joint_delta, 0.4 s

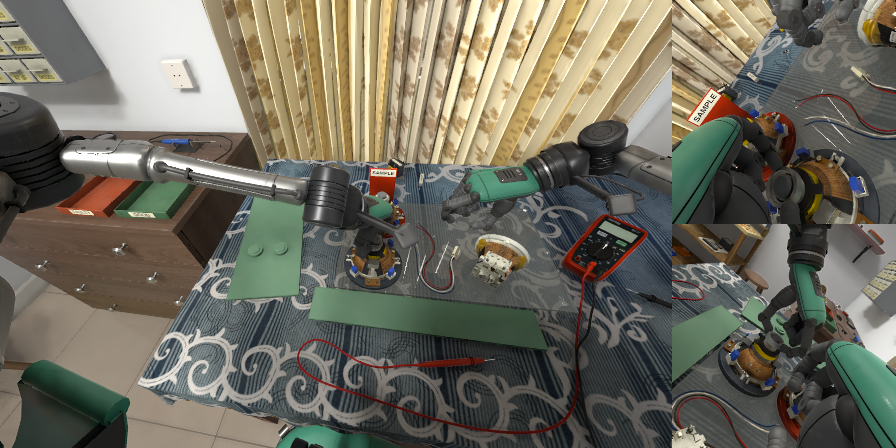R joints 89 38 -84 70 139 -73 -86, 543 -75 106, -9 33 -94, -26 90 34, 22, tips 17 21 106, 17 73 108, 6 44 74, -10 40 66, -22 39 59. L joints 109 48 -111 125 47 -58 72, 486 74 76, 2 0 -100, -94 33 -2, 18, tips 17 -23 107, 17 -69 108, 6 -45 63, -10 -42 56, -22 -42 51. Torso joints 181. Base. Head 18 36. Camera 171 27 475, 63 25 -73, 30 -95 -6

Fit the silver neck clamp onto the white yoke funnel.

R500500500500500500500501t500500500i500501500m500500500l500500499 L489497497497485503507485t500495499i501506498m500500500r500500500l500500500 B500500500
